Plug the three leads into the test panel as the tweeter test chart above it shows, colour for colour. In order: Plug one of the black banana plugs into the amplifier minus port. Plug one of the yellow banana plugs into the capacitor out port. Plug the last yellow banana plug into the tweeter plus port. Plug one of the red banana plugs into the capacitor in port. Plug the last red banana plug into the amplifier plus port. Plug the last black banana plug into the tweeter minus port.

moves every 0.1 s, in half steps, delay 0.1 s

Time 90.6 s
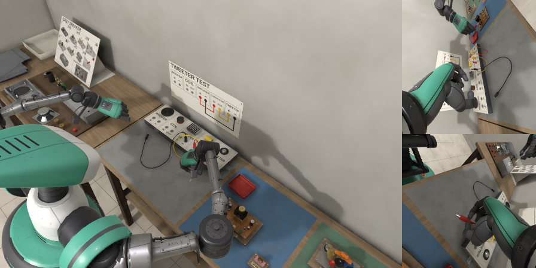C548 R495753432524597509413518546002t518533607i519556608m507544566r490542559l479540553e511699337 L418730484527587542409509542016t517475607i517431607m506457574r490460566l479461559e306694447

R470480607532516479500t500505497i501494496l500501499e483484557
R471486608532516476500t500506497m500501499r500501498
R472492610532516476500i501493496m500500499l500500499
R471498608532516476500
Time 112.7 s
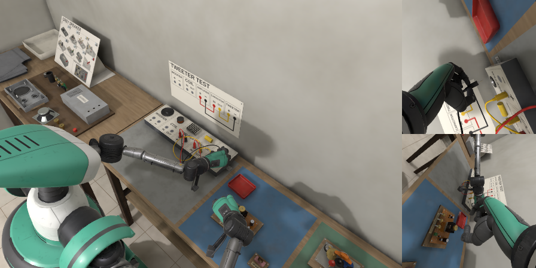C548 R526735372535587535441491580016t517525606i517569607m506543574r490540566l479539560e487694264 L525758460513534593401500514001t518466606i519444609m506455565r490458558l478458552e414727440

L500500500500500500500
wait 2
L496508501
L491522504501500502500
L487532506503500505500
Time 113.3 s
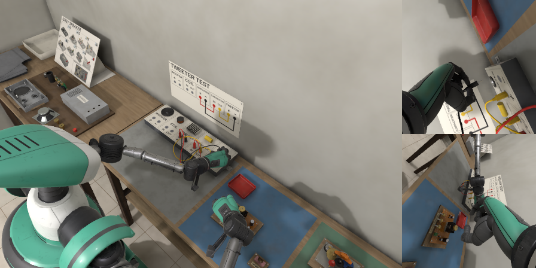C548 R526735372535587535441491580016t517525606i517569607m506543574r490540566l479539560e487694264 L524758460513534593401500514001t518466606i519444609m506455565r490458558l479459553e414728440

L487532506e495504503
L491528504502502503500
L494522502
L497516499
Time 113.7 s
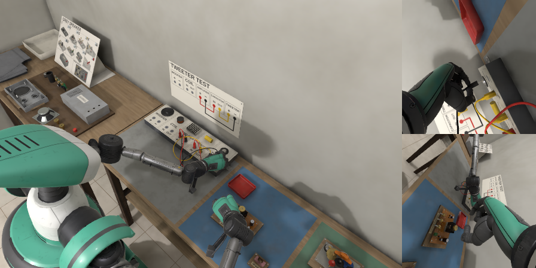C548 R526735372535587535441491580016t517525606i517569607m506543574r490540566l479539560e487694264 L522764461513533594401497515001t518466606i519444609m506455565r490458558l479459553e412729441

L500512500
L500510500
L500510500
L499508498
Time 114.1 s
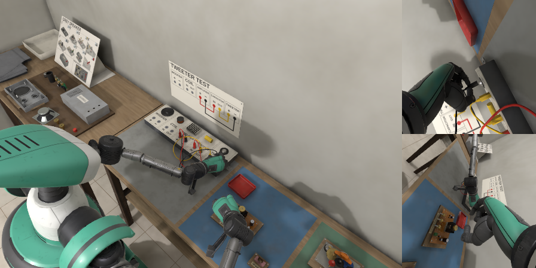C548 R526735372535587535441491580016t517525606i517569607m506543574r490540566l479539560e487694264 L522767461513533594401497515001t518466606i519444609m506455565r490458558l479459553e412730440

L498506494
L499504491
Li501505497m500500501
Li501506496
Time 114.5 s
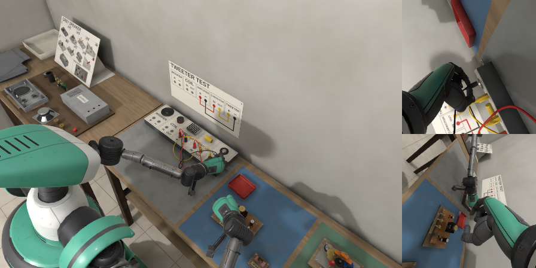C548 R526735372535587535441491580016t517525606i517569607m506543574r490540566l479539560e487694264 L522769460513533594401497515001t518466606i519444609m506455565r490458558l479459553e412731439

Lt501496498i501507496m500500499r500499499l500499499
Lt501495498m500500498
Lt502494497i502508495r500499498
Lt502493497m500500498l500500499
